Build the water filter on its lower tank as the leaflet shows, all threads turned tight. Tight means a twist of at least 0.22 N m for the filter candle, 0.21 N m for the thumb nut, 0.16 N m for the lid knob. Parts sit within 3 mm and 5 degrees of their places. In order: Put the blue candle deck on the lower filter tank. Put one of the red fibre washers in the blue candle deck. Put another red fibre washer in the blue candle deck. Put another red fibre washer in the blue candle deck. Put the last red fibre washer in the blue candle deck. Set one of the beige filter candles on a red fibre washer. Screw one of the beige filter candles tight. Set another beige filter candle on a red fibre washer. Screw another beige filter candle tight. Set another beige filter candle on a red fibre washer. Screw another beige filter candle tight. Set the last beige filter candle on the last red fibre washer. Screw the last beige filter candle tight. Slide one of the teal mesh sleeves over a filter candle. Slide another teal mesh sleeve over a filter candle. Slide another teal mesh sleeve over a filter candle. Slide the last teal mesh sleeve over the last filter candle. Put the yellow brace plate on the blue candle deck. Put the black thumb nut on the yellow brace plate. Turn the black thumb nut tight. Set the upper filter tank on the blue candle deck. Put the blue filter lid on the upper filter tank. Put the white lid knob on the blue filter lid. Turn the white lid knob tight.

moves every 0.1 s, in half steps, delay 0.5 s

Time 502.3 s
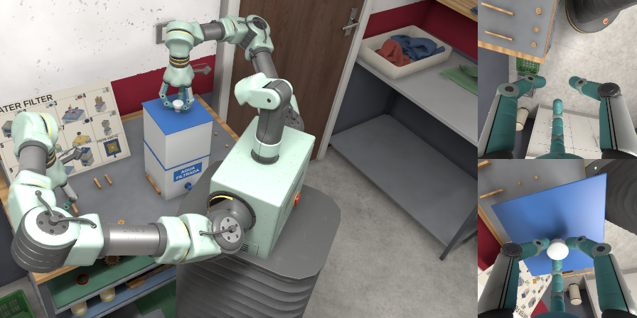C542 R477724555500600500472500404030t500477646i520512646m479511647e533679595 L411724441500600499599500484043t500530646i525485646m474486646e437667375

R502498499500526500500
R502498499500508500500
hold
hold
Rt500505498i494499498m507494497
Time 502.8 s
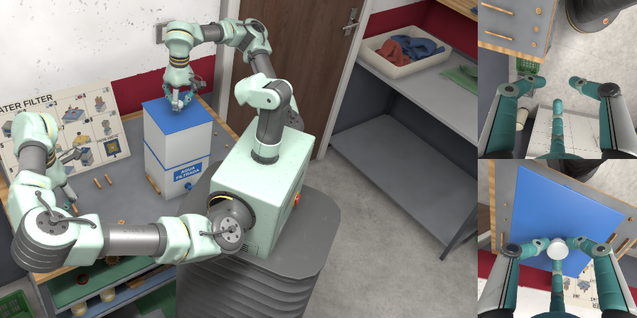C542 R477724555500600500409500459030t500477646i520512646m479512647e531682596 L411724441500600499599500484043t500530646i525485646m474486646e437668375

Rt500502499i498500499m502498499
Rt500499500i501500500m499500500
R502498499500494500500t500498500i502501500m498501500
R502498499500468500500t500497500i503502500m497502500
R503498498500434500500t500496500i503502500m496502500
R503498498500400500500t500496500i503502500m496502500
R504498500500380500500t500497500
R502496499500372500500t500498500
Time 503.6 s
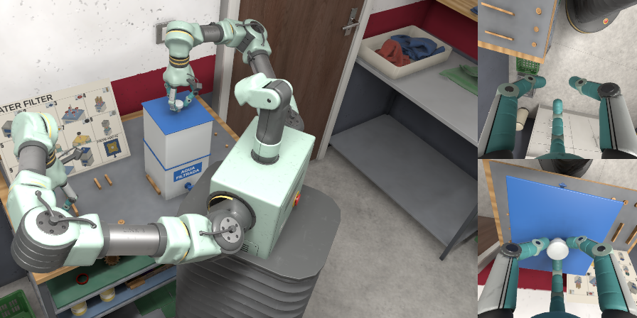C542 R477724555500600500403500476032t500477646i521512646m479512647e531682596 L411724441500600499599500484043t500530646i525485646m474486646e437667375

R502496499500368500500
R502496499500368500500
R503498498501368502500i501500500
R503498498501368502500e503480493
R503498498500368500500
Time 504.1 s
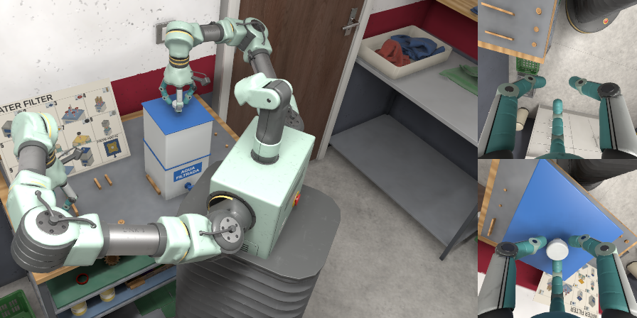C542 R477725555500600500422500437041t500472646i525514646m474514647e532681596 L411724441500600499599500484043t500530646i525485646m474486646e437667375

R502498499500368500500
R502498499500368500500
R502498499500366500500
R502498499500366500500
R502498499500366500500
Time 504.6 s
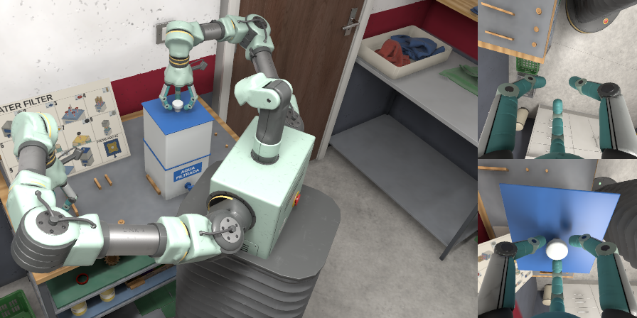C542 R477724555500600500523500403044t500470646i526515646m474515647e533677595 L411724441500600499599500484043t500530646i525485646m474486646e437667375

R502496499500368500500
R503496498499368503500
R503498498498368501500
R504498500500368500500
R503498501500368500500e500484493
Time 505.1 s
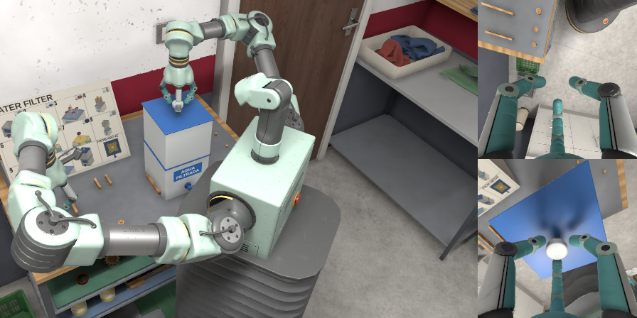C542 R477724555500600500595500470044t500470646i526515646m473515647e534674594 L411724441500600499599500484043t500530646i525485646m474486646e437667375

R502498499501368502500
R502498499500368500500
R502496499500368500500
R502496499500372500500
R502498499498386501500
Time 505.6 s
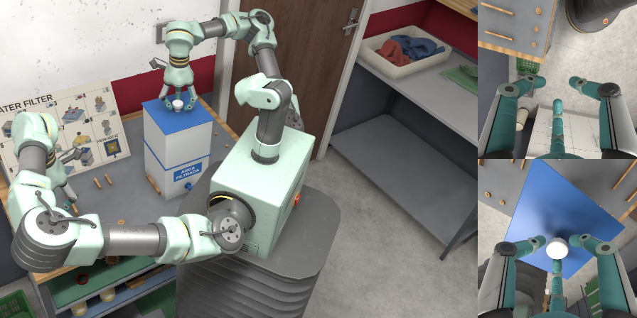C542 R477724555500600500575500566044t500470646i526515646m473515647e535672593 L411724441500600499599500484043t500530646i525485646m474486646e437667375

R502498499500408500500t500504500i497499500m505498499
R503498501500442500500t500510500i491495500
Rt500504500m505498500
R503498498t500505500i496498500m504498500
R503498498500506500500t500499500i501500500m504498500
